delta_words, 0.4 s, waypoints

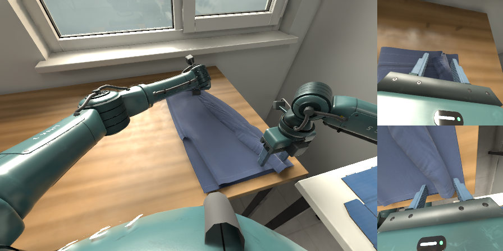R 246 409 262, 0 100 -1, 96 0 26, 64. L 20 407 630, -7 67 74, 99 -1 11, 55. Base. Head 9 46. Camera 1192, 0 72 70, 100 0 0

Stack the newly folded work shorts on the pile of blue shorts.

R right 12 away 4 tipaway 1 tipright 4 open 5 L right 10 away 2 tipaway 3 cw 3 B500500500 E499500
